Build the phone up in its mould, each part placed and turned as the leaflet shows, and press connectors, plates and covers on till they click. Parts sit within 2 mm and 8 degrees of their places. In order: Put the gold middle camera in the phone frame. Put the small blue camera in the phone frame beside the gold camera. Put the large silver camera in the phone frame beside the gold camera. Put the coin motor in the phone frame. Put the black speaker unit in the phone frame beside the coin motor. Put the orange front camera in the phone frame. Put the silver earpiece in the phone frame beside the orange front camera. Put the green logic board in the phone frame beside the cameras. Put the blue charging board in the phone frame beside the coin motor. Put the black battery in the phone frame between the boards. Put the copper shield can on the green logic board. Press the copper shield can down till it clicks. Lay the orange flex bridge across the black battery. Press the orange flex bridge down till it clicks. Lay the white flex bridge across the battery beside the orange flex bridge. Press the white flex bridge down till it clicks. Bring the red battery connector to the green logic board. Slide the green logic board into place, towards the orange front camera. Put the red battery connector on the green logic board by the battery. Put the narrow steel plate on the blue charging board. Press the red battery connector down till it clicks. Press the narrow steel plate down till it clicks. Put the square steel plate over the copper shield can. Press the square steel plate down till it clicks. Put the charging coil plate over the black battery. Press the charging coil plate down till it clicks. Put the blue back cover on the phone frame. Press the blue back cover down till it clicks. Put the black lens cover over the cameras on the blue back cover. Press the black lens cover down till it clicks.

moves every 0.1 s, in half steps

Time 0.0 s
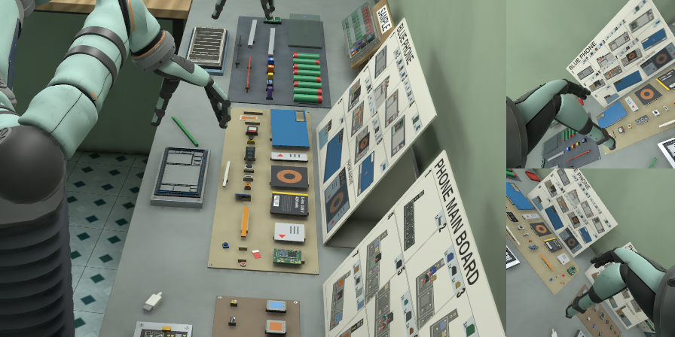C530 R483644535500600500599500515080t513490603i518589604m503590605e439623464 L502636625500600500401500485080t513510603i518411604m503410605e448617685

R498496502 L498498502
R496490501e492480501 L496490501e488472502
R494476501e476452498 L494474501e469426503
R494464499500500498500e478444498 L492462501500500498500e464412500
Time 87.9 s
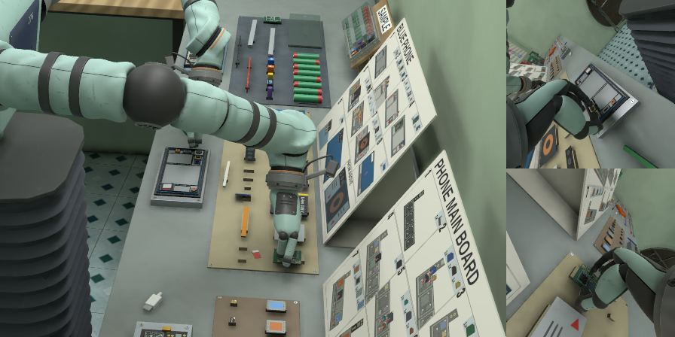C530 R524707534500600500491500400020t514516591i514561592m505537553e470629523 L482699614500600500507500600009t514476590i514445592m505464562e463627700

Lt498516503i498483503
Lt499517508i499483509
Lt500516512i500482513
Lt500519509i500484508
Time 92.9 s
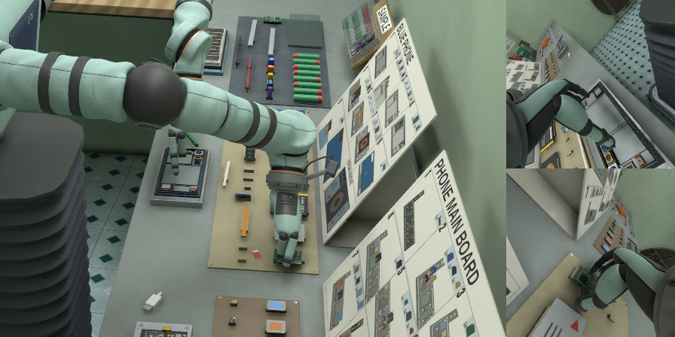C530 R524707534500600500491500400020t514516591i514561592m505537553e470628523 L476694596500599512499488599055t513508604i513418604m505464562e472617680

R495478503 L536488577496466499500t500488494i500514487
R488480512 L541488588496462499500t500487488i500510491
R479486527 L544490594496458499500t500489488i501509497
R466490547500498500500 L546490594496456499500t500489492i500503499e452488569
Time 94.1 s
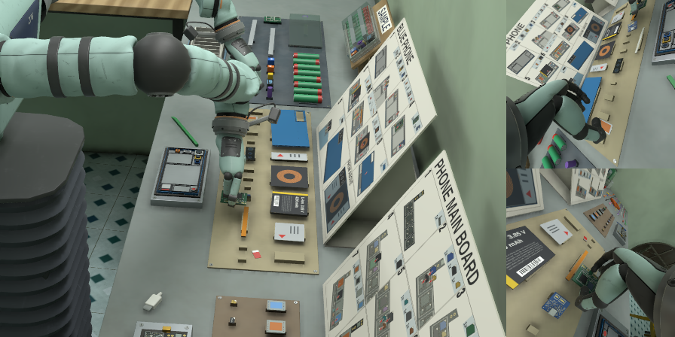C530 R500701571501600500493500400020t514516591i514561592m505537553e471623537 L506690657498600501418498557020t513484590i514439591m505463562e442614718

R445496578 L537496573499466496500i500501500
R445496578 L526498553501474496500t500496499i500503499m500500498
R445496576 L515498533502484498500t500498500i500499500m499500500
R445498576 L506496515500492498500t500499500m500500501
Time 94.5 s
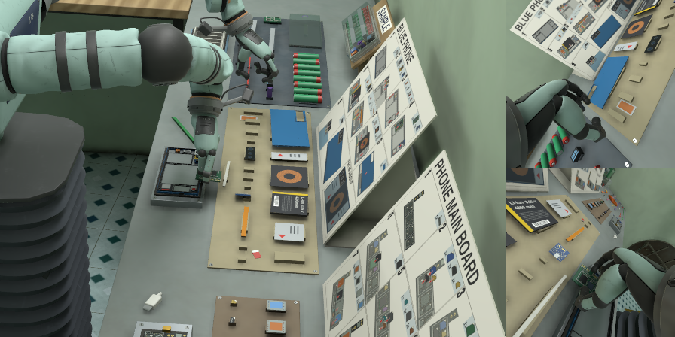C530 R488701588500600499494499400020t514516591i514561592m505537553e471624550 L513691670499600500408499539017t514482590i514441591m505463561e439614720

R446500574502498500500 L500496502m500500501
R448500569
R456500562
R468500546
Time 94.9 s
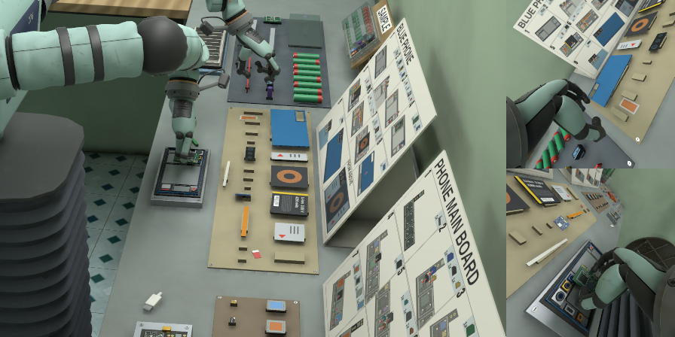C530 R477702604500600500495500400020t514516591i514561592m505537553e468627563 L513690670500600499407500538019t514482591i514438591m505463563e438614720

R479500527
R488500510
hold
hold
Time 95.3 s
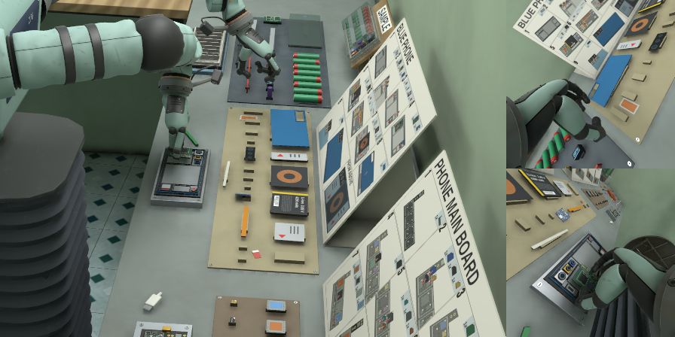C530 R475702608500600500495500400020t514516591i514561592m505537553e467628567 L513691670500600499407500538019t514482591i514438591m505463563e439614720

hold
hold
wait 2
R499496496 L497496495
hold
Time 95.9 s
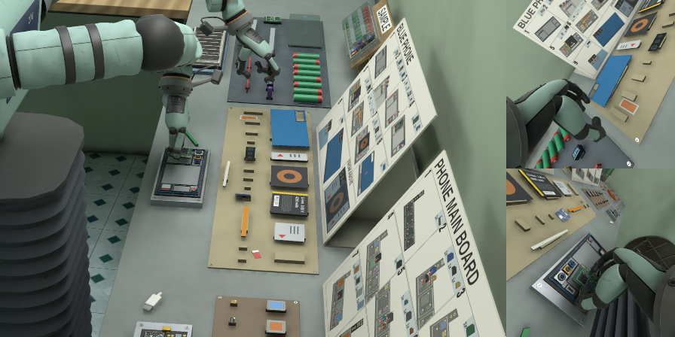C530 R475702608500600500495500400020t514516591i514561592m505537553e467628566 L513690670500600499407500538019t514482591i514438591m505463563e439614720

hold
L498496498
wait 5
R498506498501500492500
R498512498504502488500
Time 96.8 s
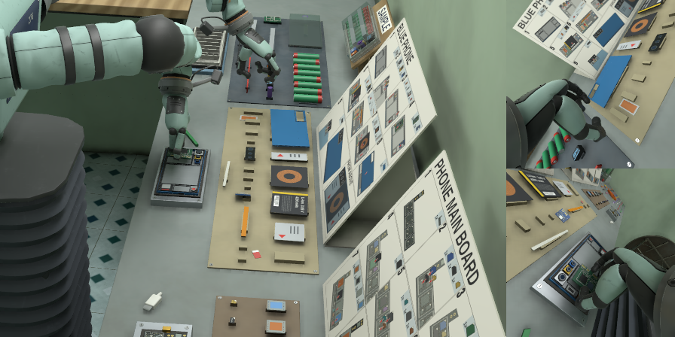C530 R475703608503600501495501400020t514516591i514561592m505537553e467628566 L513690670500600499407500538019t514482591i514438591m505463563e439614720

R496510497503502492500
R496506497
hold
R498500500
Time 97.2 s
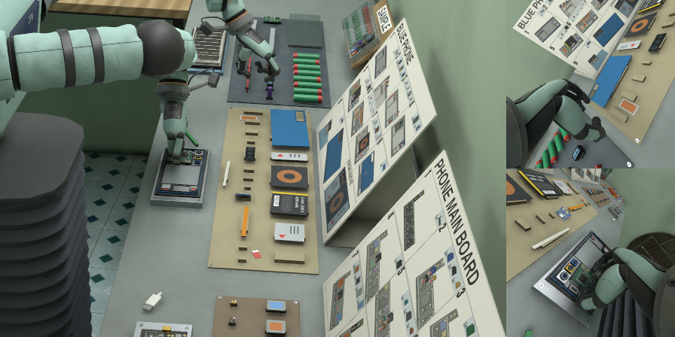C530 R475705608506600502494502400020t514516591i514561592m505537553e467629566 L513690670500600499407500538019t514482591i514438591m505463563e439614720

hold
R498500498
Rt499506498i502492498m500500499
hold
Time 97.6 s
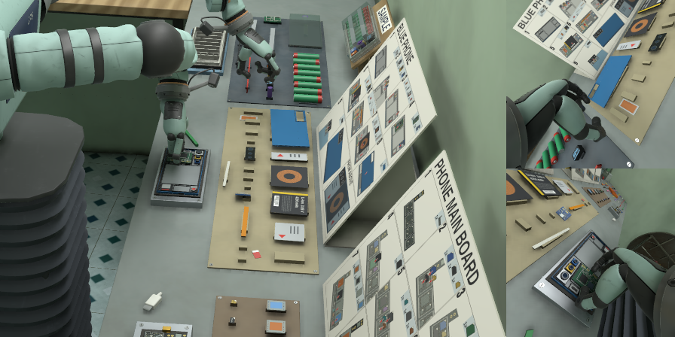C530 R475705608506600502494502400020t513516590i514561592m505538553e467630566 L513690670500600499407500538019t514482591i514438591m505463563e439614720

Rt499504499i501494499
Rt500501500i499498499m500500501
Rt500499500i499500499m500500501
Rt500498500i499501499
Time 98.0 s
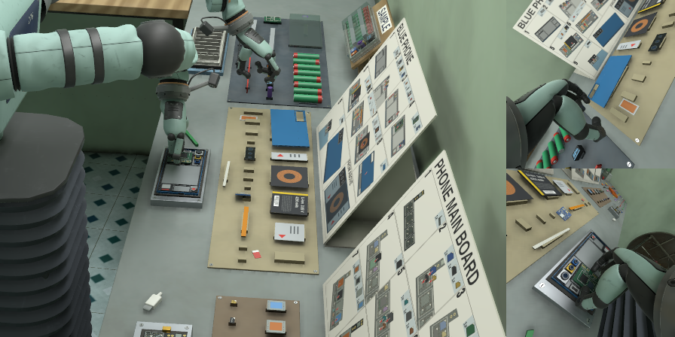C530 R475705608506600502494502400020t513517590i514561592m505537553e467630566 L513690670500600499407500538019t514482591i514438591m505463563e439614720

Rt500497500i500502500
Rt500497500i500503500
hold
Rt500497501
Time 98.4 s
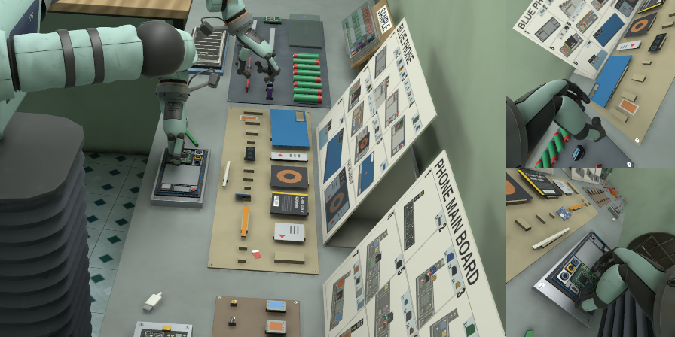C530 R475705608506600502494502400023t513515590i514564591m505538553e467630566 L513690670500600499407500538019t514482591i514438591m505463563e439614720

hold
hold
R498490498t500497500 L497500495502510500500t500499500i500501500
R498482498500498500500t501501500i500497500m500499509e500494498 L497504491502522500500t500497499i500503499m500500499
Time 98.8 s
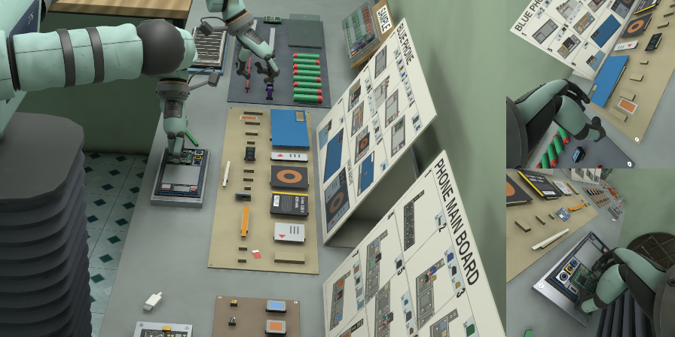C530 R475704608506600502495502400026t513512591i514564591m505537554e467629566 L513691669500600500410500543018t514482591i514439591m505463562e439614720

R505478495500490502500t500502500i500499500e501488492 L496508487500536500500t500498500i500502500m500500499
R512478488499480506500t500505499i500497499m500500506 L492514485500548500500t500499500
R522478479498468512500t500504500i500499500m500500502 L493518483500556500500t500497499i500503499m500500499
R531478473497456516500t500501500i500498500m500500501 L495518481500560500500t500501500i500501500m500500501
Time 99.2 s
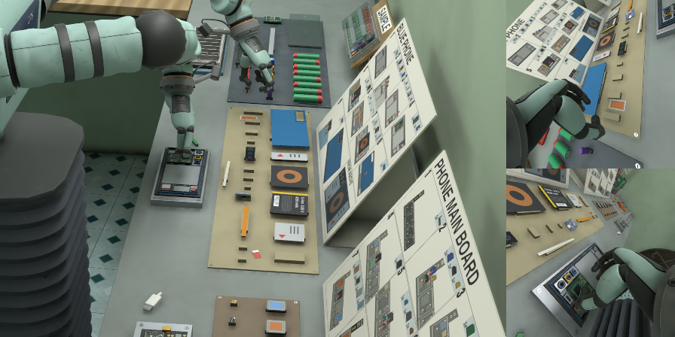C530 R479699605499600502514502401020t513516590i514562591m505536562e468625563 L512695667499600501432499573014t514479590i514442591m505463561e441617719

R535480469495448519500t500502500i500496500m500500499 L493518479498562500500t500499500i500503500m501500500
R538484468491444519500t500499500i500499500m500500501 L493518479498562500500t500500501i500500501m500500501
R537486470489442518500t501501500i500501500 L493520481500562500500
R537490470487442516500m500500501 L493520481500560500500e536538475
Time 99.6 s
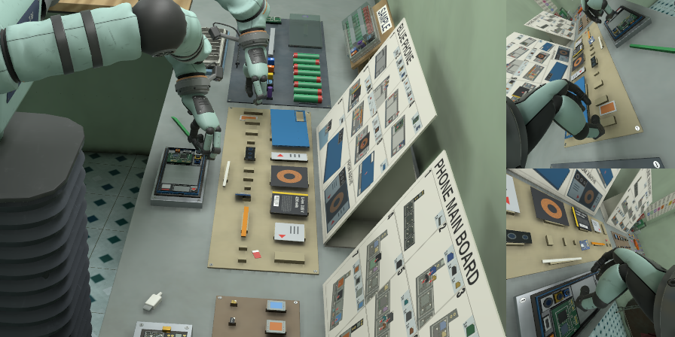C530 R487697598485598491554501416019t514517590i514561591m505536562e468617559 L511700663499600500473500596013t514479591i514442591m505463562e447627717

R537494470488444514500t500501500 L493520481500556500500i500499500e537532471
R535496469486444514500 L495516483500550498500
R535500469482442513500 L494512487500536500500
R535504471482442509500e502498488 L495506491500522500500e514528486
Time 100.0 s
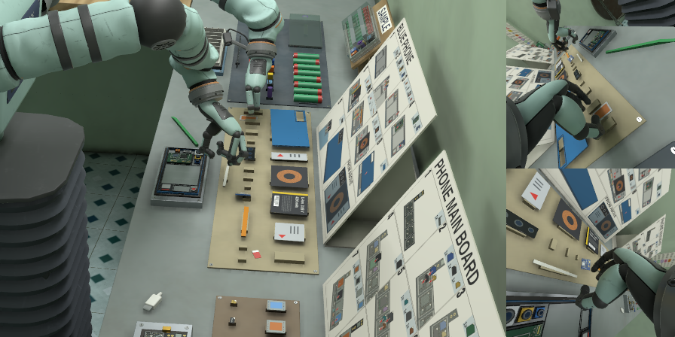C530 R496697591483594471585500448018t514518590i514561591m505536562e468613556 L510704659499600500506500600014t514479591i514442591m505463562e453633712

R533508473481444507500e503502484 L497500495500510500500e507522493
R531512471481444505500
R529514472481448503500
R524516476484454501500
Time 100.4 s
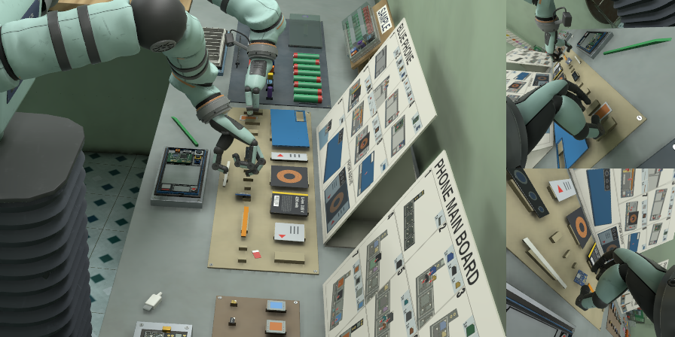C530 R503700585495588453599499487018t514518590i514561591m505536562e468612553 L510704659499600500508500600014t514479591i514442591m505463562e453636712

R517516480488466500500
R510514487492480499500
R505508495498490500500
hold
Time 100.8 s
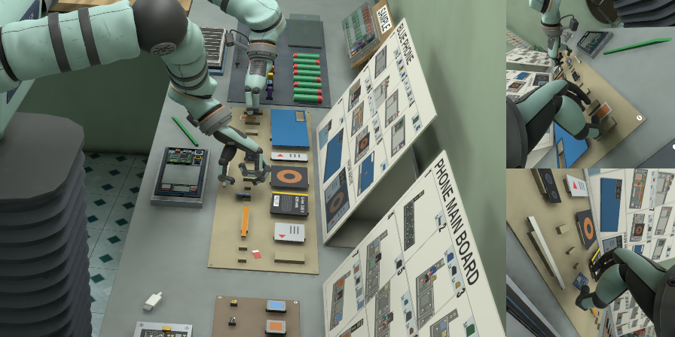C530 R506703583502586448600499501018t514518590i514561591m505536562e469613552 L510704659499600500508500600014t514479591i514442591m505463562e453636712

hold
hold
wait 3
R497506491
R498514488498502498500
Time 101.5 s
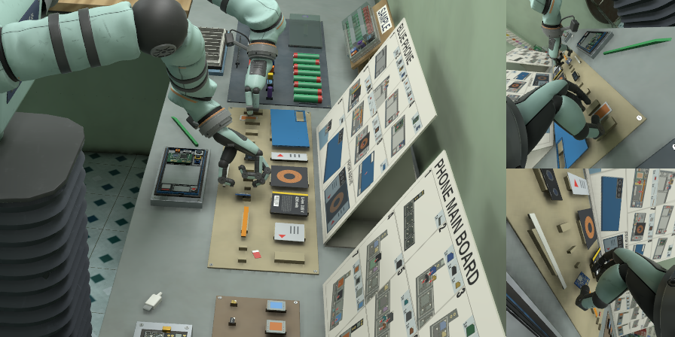C530 R506704582502586448600498501018t514518590i514561591m505536562e469614552 L510704659499600500508500600014t514479591i514442591m505463562e453636712

R498514488
R498510489
R497506491
R499502494
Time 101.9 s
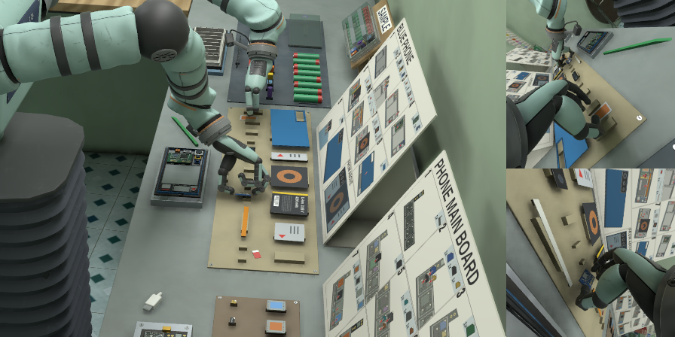C530 R506707580502585448600498500018t514518590i514561591m505536562e469615551 L510704659499600500508500600014t514479591i514442591m505463562e453636712

hold
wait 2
Rt501505500i501495500
hold
Ri500495500
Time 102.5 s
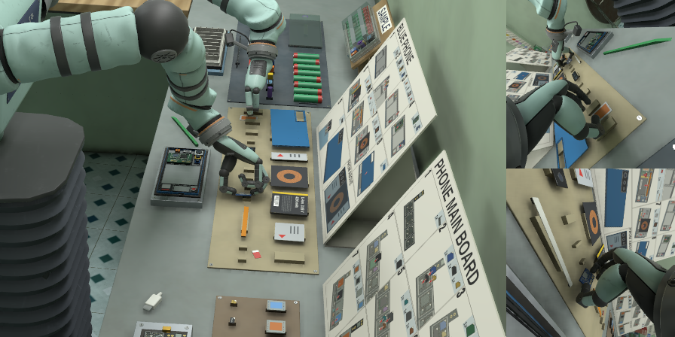C530 R506707580502585448600498500013t514521590i515558591m505536562e469616551 L510704659499600500508500600014t514479591i514442591m505463562e453636712

Rt500501500
Rt500500499
Rt500502499i501496499m500500498
Rm500500497
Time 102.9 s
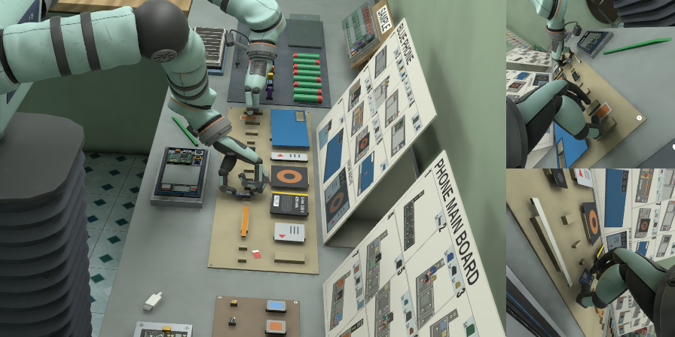C530 R506707580502585448600498500013t514520590i514557592m505536562e469616551 L510704659499600500508500600014t514479591i514442591m505463562e453636712

Rt500505499i501495498
Rt500506499i501494498m500500497
Rt500506498i501493497
Rt500507498m500500497
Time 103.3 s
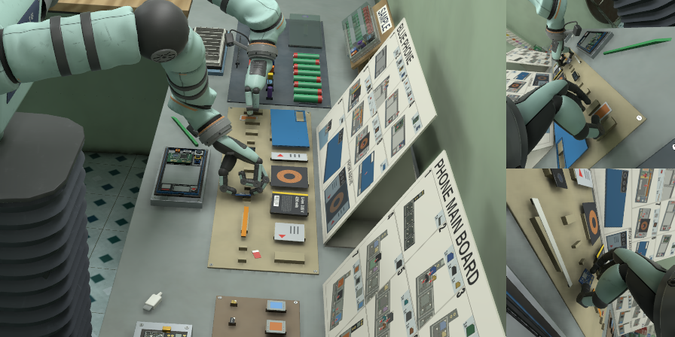C530 R506707580502585448600498500013t514521591i515557592m505536558e469616551 L510704659499600500508500600014t514479591i514442591m505463562e453636712

hold
R496494497
R496486497m500500497
R498476498
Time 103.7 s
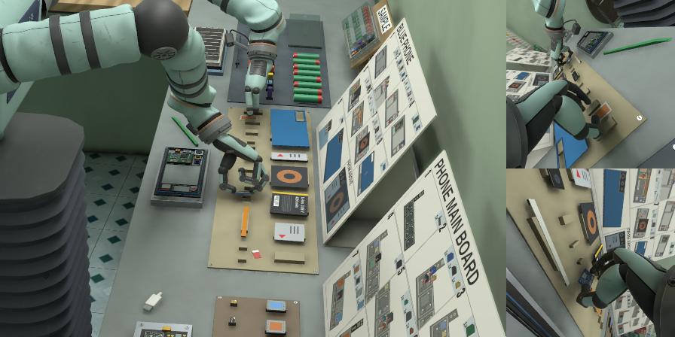C530 R506705580502585448600498500013t514521591i515557592m505536555e469615551 L510704659499600500508500600014t514479591i514442591m505463562e453636712

R496476499502506500500
R494484499502516500500
R492488499504530501500t501507497m500501499
R486488498508546499500
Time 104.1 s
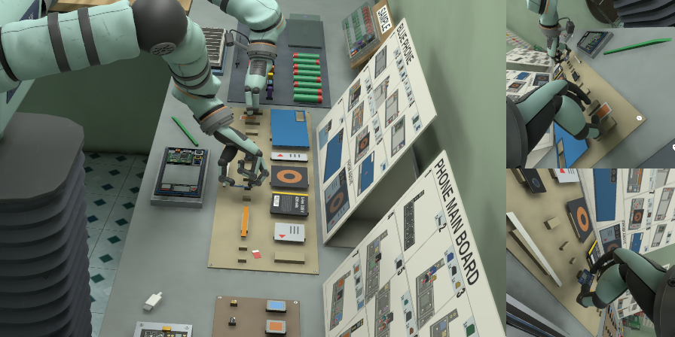C530 R505702580493587451598498482013t514521591i515557591m505537553e469613552 L510704659499600500508500600014t514479591i514442591m505463562e453636712

R482488497511558498500
R482488497511564496500
R480490497509566495500e503522505
R479492495509566493500
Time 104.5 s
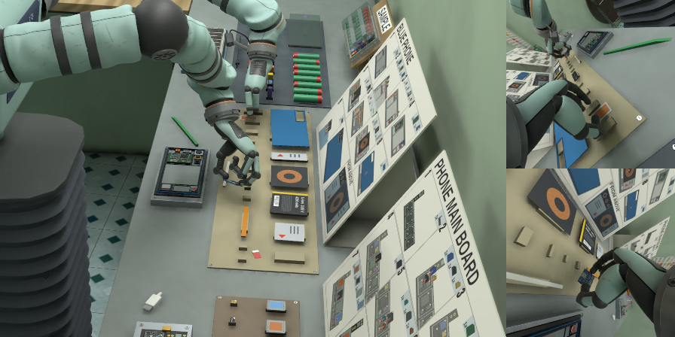C530 R500701580475591466578498438013t515521591i515557591m505537553e469616553 L510704659499600500508500600014t514479591i514442591m505463562e453636712

R479492495507566493500
R479492495507566493500
R478492497506566491500
R478492497504566488500
